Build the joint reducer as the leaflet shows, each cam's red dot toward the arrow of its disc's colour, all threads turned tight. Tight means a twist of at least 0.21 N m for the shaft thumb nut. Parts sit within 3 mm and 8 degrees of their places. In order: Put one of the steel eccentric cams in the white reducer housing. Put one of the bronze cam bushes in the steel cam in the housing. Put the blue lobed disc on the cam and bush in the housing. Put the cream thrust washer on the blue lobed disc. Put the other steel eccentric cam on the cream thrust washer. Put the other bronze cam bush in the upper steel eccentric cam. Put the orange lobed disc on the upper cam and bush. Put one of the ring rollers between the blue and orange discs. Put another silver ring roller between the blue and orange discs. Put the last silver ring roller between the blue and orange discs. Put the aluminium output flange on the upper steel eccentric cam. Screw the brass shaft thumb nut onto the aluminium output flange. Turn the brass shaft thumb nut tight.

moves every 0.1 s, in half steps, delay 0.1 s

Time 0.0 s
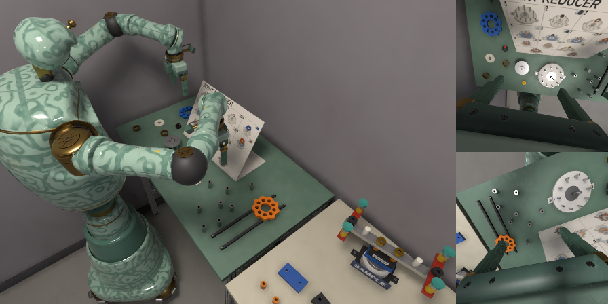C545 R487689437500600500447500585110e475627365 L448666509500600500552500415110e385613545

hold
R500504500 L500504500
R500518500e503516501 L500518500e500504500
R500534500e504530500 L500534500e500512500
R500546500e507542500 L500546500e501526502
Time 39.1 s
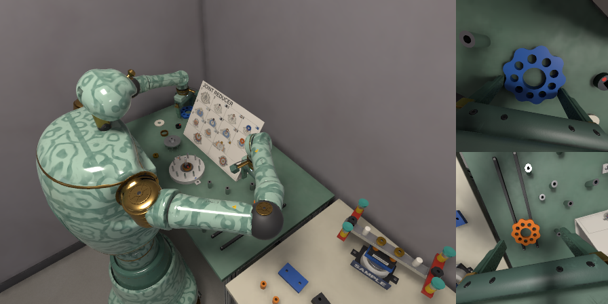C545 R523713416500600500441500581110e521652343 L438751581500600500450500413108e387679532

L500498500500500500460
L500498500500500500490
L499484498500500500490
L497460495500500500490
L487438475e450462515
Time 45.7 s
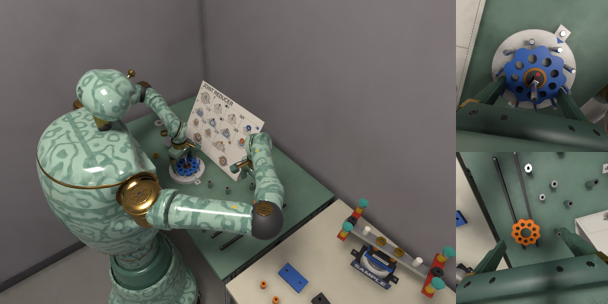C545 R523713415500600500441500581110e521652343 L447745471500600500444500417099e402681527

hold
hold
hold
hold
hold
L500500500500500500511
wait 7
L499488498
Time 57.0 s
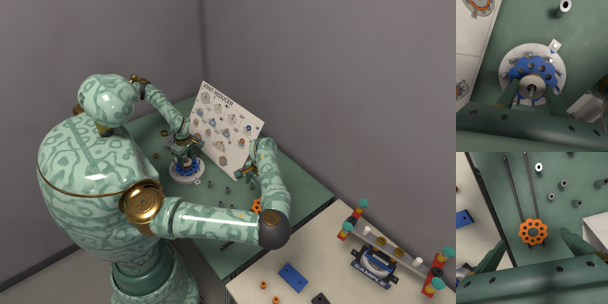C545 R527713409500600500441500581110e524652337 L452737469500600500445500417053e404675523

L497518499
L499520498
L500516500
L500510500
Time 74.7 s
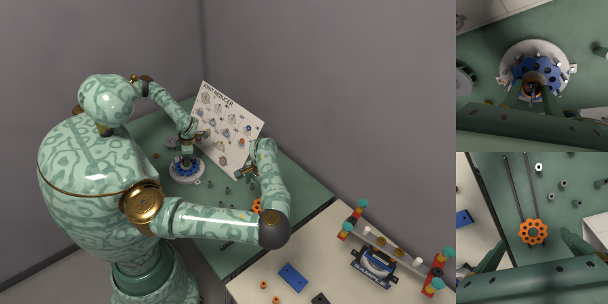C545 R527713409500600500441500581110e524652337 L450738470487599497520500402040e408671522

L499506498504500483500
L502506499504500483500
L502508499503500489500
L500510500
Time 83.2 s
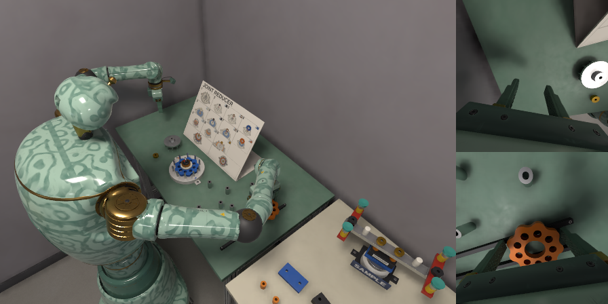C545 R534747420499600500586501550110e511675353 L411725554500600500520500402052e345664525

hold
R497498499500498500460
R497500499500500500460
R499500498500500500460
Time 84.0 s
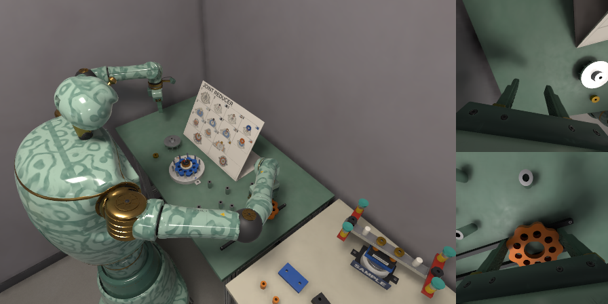C545 R533746420499600500588500548099e511675353 L411725554500600500520500402052e345664525

R436466538499562498500
R421468547500576500500
R416470550500580500500
R418472549500582500500
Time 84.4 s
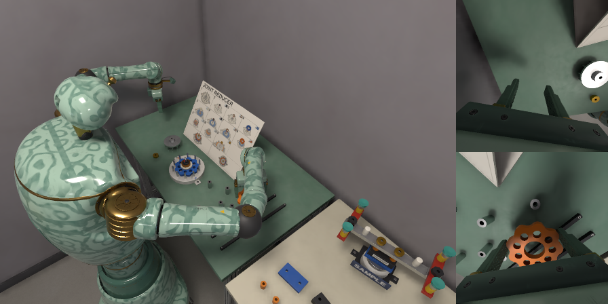C545 R519739428500600500600500503099e511674356 L411725554500600500520500402052e345664525

R417472548500582500500e491518546
R415470549500582500500e487520551
R415470549500580500500
R415472549500582500500
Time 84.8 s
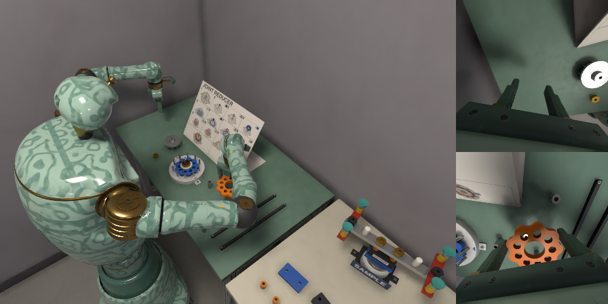C545 R501733439500600500583500444099e509678365 L411725554500600500520500402052e345664525

R418472549500582500500
R418470549500582500500e480496567
R416472550500582500500e479482568
R418472549501580502500e474478568
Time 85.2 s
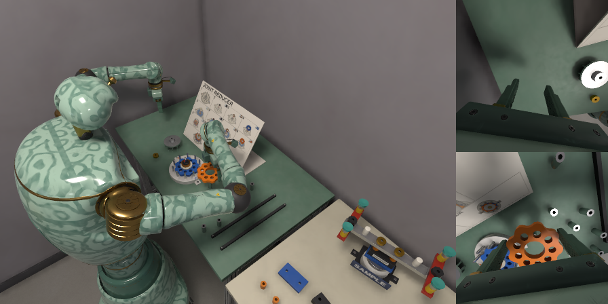C545 R483727450501600500535500406099e504679379 L411725554500600500520500402052e345664525

R417470548501582502500e468480570
R417472548500582500500e463486568
R418476549500580500500e458486569
R428504543500570500500e460496556
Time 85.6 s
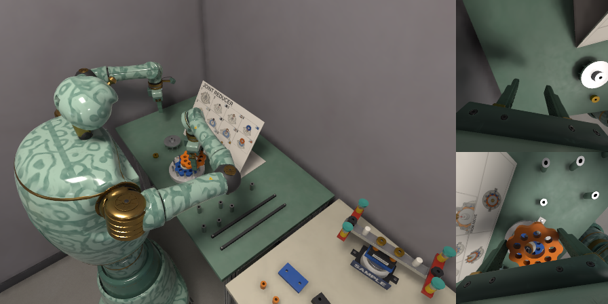C545 R465721461500600500475500403099e498675394 L411725554500600500520500402052e345664525

R445548530500552500500e464522537
R470566516503530501500e478534514
R489556505e491524501
R499534498e500510496
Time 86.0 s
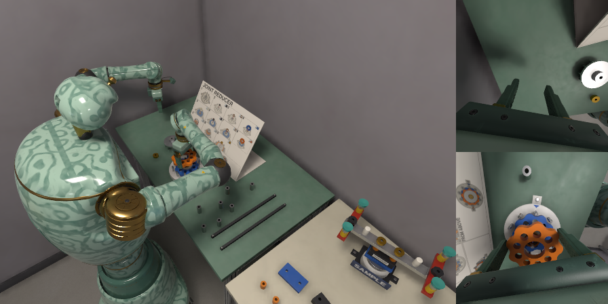C545 R455730467500600500445500417099e490678403 L411725554500600500520500402052e345664525

hold
R502502499
hold
hold
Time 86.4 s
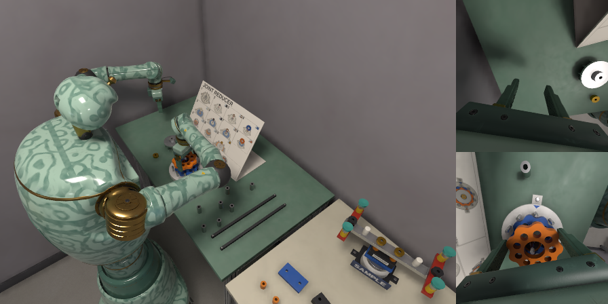C545 R455734467500600500445500417099e490679403 L411725554500600500520500402052e345664525

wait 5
R501500506497500502500
R505504511493502504500
R503504508492502505500
R498504501493500507500
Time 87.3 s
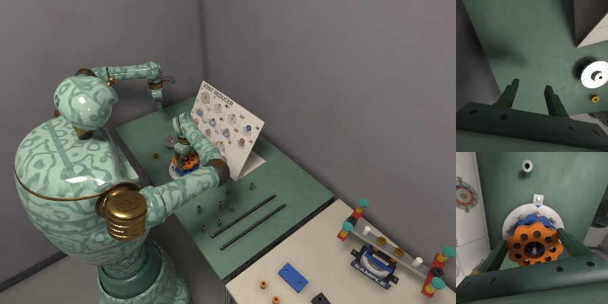C545 R455734468498600498444497417099e488679404 L411725554500600500520500402052e345664525

R499508498493500507500
R499510498492500505500
R499508498493500504500
R498506497
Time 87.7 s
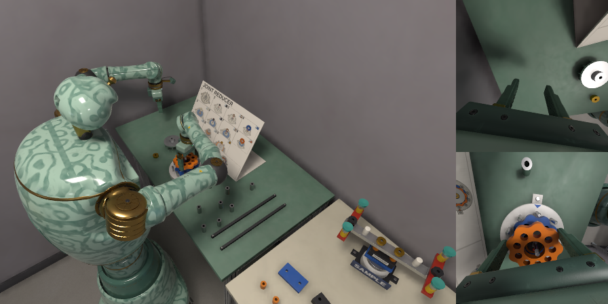C545 R455736468494599491445489417099e487679406 L411725554500600500520500402052e345664525

R497504495500500500500
R497502492
R497502495505500497500
R498502497510500494500
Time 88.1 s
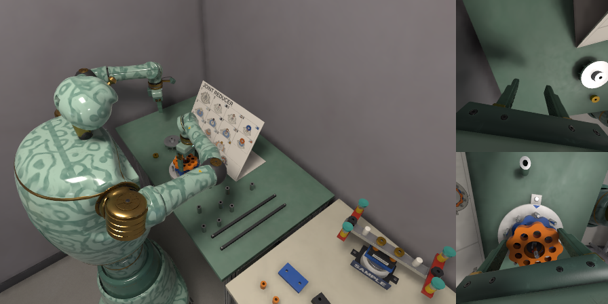C545 R455737467493599490445488417099e487680406 L411725554500600500520500402052e345664525

R499504498514500491500
R500508500512500493500
R500510500507500496500
R501508502
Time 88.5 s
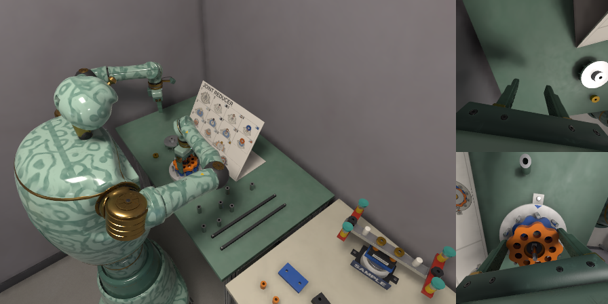C545 R455738467499600499444499417099e488682403 L411725554500600500520500402052e345664525

R501504502
hold
hold
R499500498
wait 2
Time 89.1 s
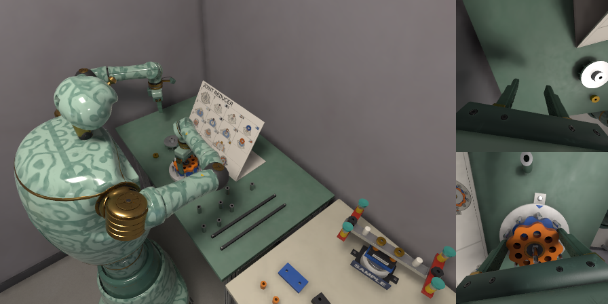C545 R455740468499600500444500417099e488683403 L411725554500600500520500402052e345664525

hold
hold
hold
R499500498499500498511
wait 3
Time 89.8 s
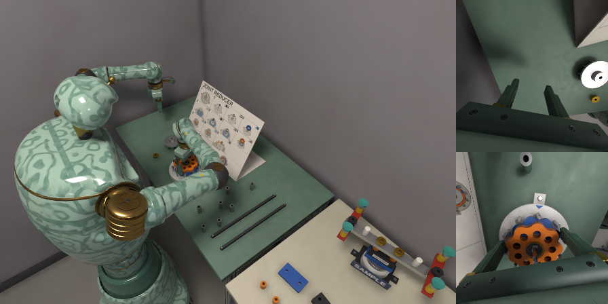C545 R455740468500600500444500417110e488682403 L411725554500600500520500402052e345664525

R500488500
R500468500
R512452485500498500500
R539452457
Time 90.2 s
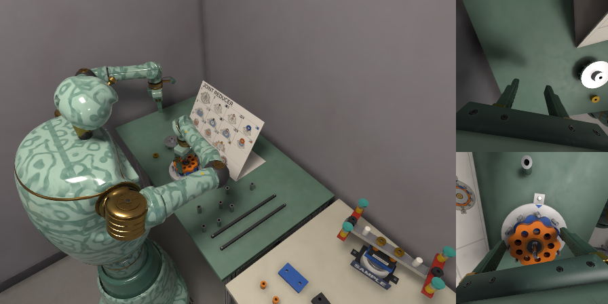C545 R455735467500600500444500417110e489681403 L411725554500600500520500402052e345664525

R562462433500498500500
R575476420501496502500
R581488418498496501500
R586492422498496501500
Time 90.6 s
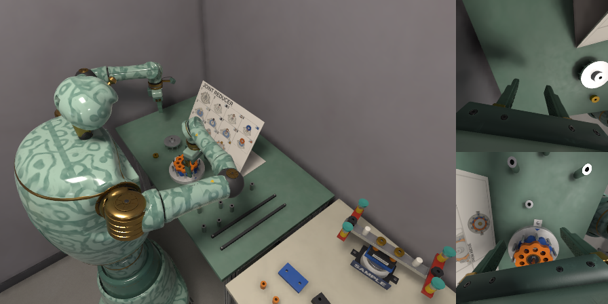C545 R469728453500600501446501416110e500676391 L411725554500600500520500402052e345664525

R591492434498496501500
R602492448500496500500
R608492465499496498500
R611490485497496499500
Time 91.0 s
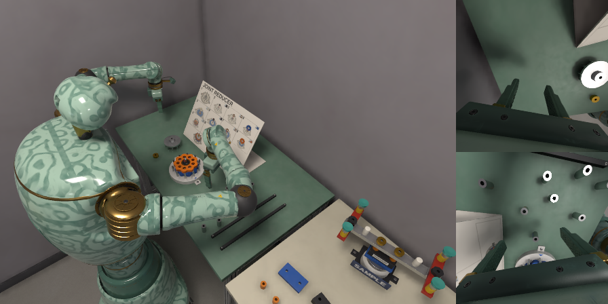C545 R490727441500600501449501414110e508672372 L411725554500600500520500402052e345664525

R613490500497496499500
R615492510500496500500
R608502515502496499500
R594520514
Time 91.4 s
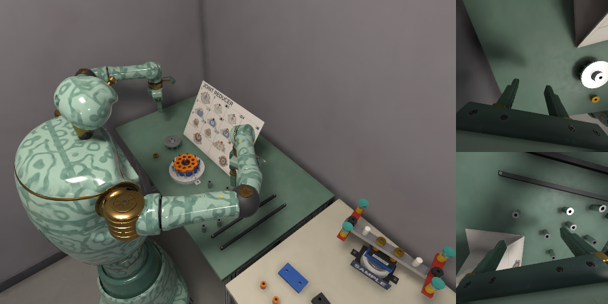C545 R514725441499600500452499412110e510668368 L411725554500600500520500402052e345664525

R567534510501498497500
R535536504
R511530503
R500520500
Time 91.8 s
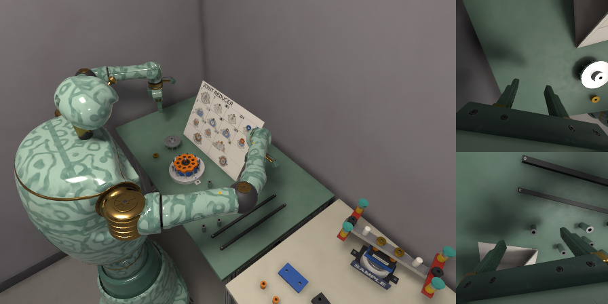C545 R527732443499600500453500412110e509670373 L411725554500600500520500402052e345664525

R497512499
hold
hold
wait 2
R500500500
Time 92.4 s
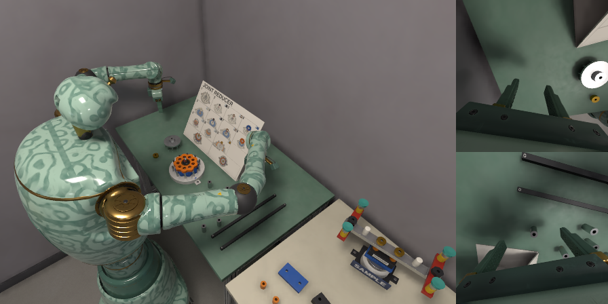C545 R526734443500600500453500412110e508671373 L411725554500600500520500402052e345664525

hold
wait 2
R498514497500500500460
R497532495500500500460
R497542495500500500460
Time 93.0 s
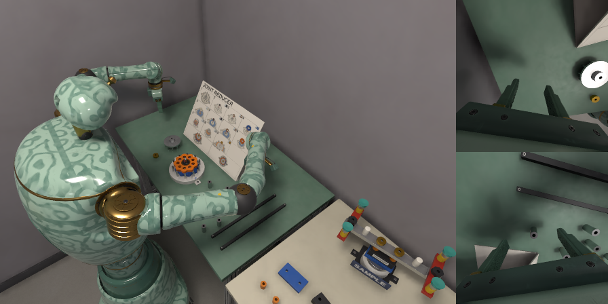C545 R526736443500600500453500412083e508672373 L411725554500600500520500402052e345664525

R496544498500500500463
R497538499
R499526498
R499512498
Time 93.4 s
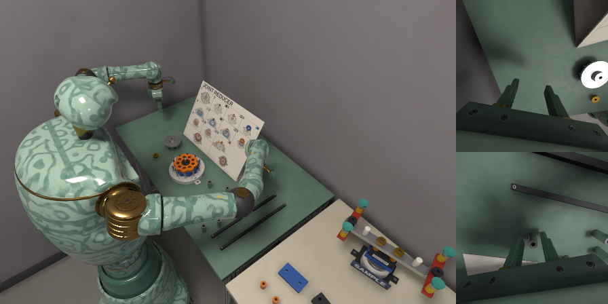C545 R526745442500600500453500412033e507677373 L411725554500600500520500402052e345664525

hold
R500500500
hold
R500498500500500500467
hold
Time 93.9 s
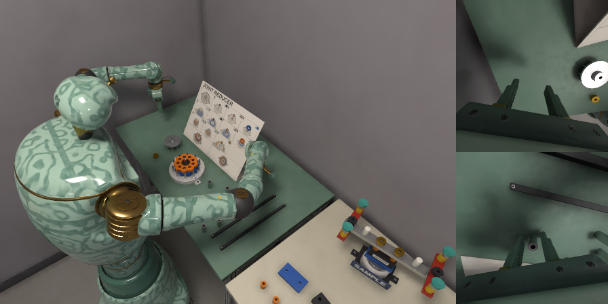C545 R526746442500600500453500412033e507678373 L411725554500600500520500402052e345664525

hold
hold
R499496498
R496478500
R486458504
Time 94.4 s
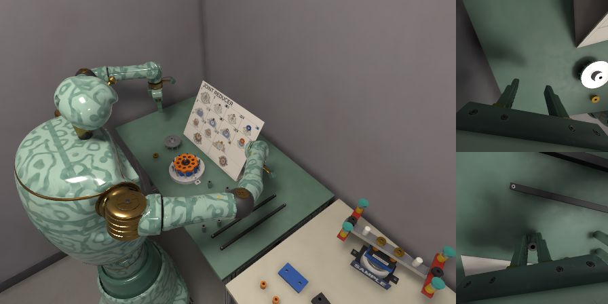C545 R526746442500600500453500412017e507678373 L411725554500600500520500402052e345664525

R456450516500496500500
R422452530500492500500
R401464538500490500500
R395478540498490501500
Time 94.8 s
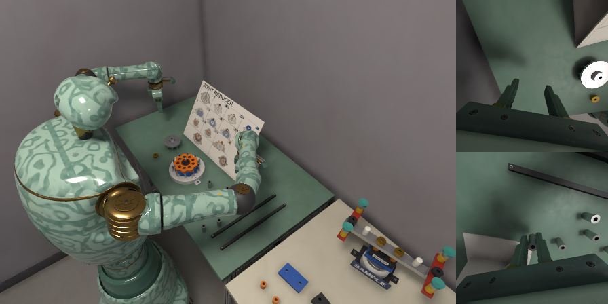C545 R514736447500600500456501410017e508673374 L411725554500600500520500402052e345664525

R391484540498490501500
R393484541500490500500
R393484541501490502500
R393484541501490502500
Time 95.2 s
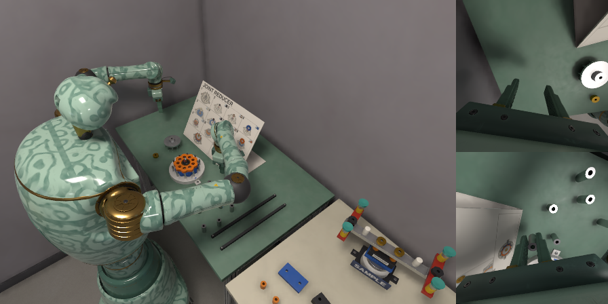C545 R491732456501600500463500407017e504672383 L411725554500600500520500402052e345664525

R400486537500492500500
R410488533500492500500e466506552
R437494523
R464502513501498502500
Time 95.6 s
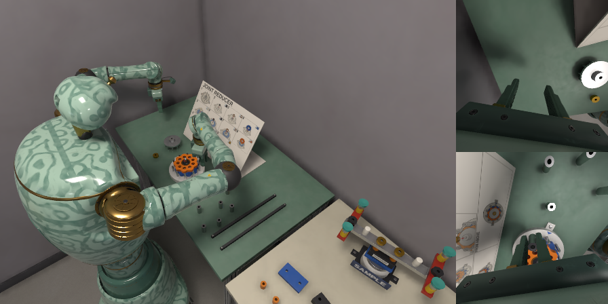C545 R471730463500600500469500405017e498673395 L411725554500600500520500402052e345664525

R486504504
hold
hold
hold
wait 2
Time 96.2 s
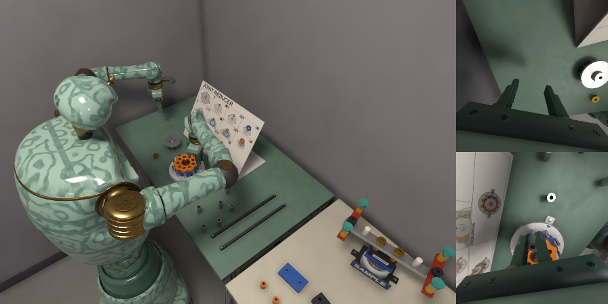C545 R468730465500600500469500405017e496674397 L411725554500600500520500402052e345664525

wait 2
R500508500
R500516500
R500516500
R497510499
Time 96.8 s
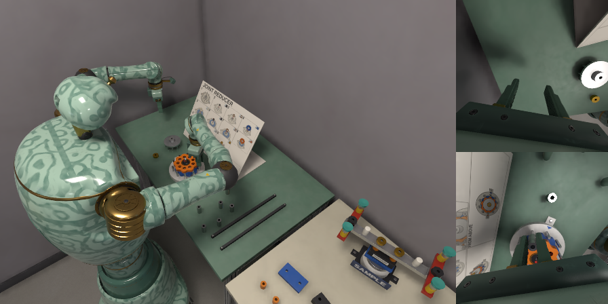C545 R468733465500600500469500405017e495675397 L411725554500600500520500402052e345664525

R496506500
R496504500
R498512501
R500518500
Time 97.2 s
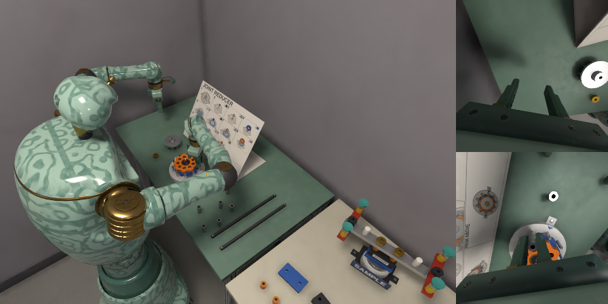C545 R467734465500600500469500405017e495676398 L411725554500600500520500402052e345664525

R502514499
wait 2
R499498498
R499500498
R500510500
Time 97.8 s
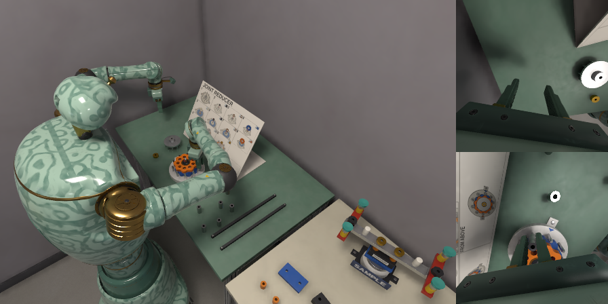C545 R467737465500600500469500405017e495678398 L411725554500600500520500402052e345664525

R500522500
R499522498
R499514498
R500506500
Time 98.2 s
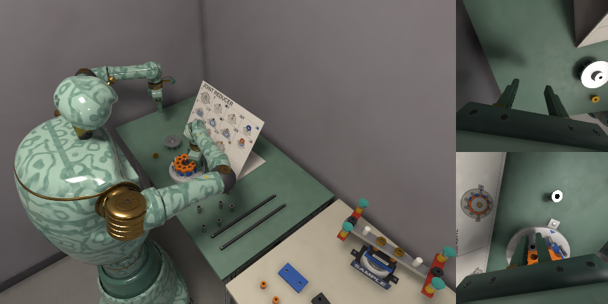C545 R467741465500600500469500405017e494680397 L411725554500600500520500402052e345664525

hold
hold
R499500498500498500513 L500498500500500500481
hold
